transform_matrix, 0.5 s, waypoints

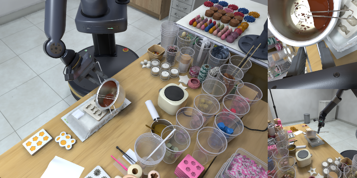R 552 66 128, 6 70 -71, 22 -71 -67, 28. Camera 1127 172 730, -66 3 -75, 4 100 1
matrix: 0.973 0.222 0.057 0.552 0.120 -0.706 0.698 0.066 0.195 -0.673 -0.714 0.128; gripper: 0.028

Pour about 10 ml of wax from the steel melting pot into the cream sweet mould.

matrix: 0.988 0.146 0.051 0.542 0.041 -0.566 0.823 0.059 0.149 -0.811 -0.565 0.123; gripper: 0.000
